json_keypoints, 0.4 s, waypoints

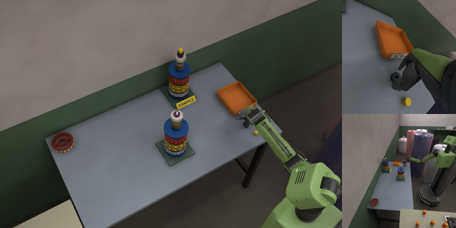R 558 -423 27, 0 0 -100, 60 -80 0, 27, tips 15 18 124, 15 76 125, 6 43 74, -10 40 66. Base. Camera 41 610 1590, 43 -40 -81, -66 -75 2
{"arm": {"points": [557.4, -423.5, 147.4, 543.5, -404.5, 27.4, 571.8, -442.2, 27.4], "thumb": [15.0, 17.6, 124.5], "index": [15.2, 76.0, 125.1], "middle": [6.1, 43.5, 74.4], "ring": [-9.8, 40.5, 65.9]}, "base": [0.0, 0.0, 0.000]}

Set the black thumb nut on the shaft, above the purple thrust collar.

{"arm": {"points": [557.6, -423.8, 135.8, 543.3, -405.3, 15.8, 572.0, -442.4, 15.8], "thumb": [14.9, 17.8, 124.5], "middle": [6.1, 43.5, 74.6], "ring": [-9.8, 40.5, 65.3]}}
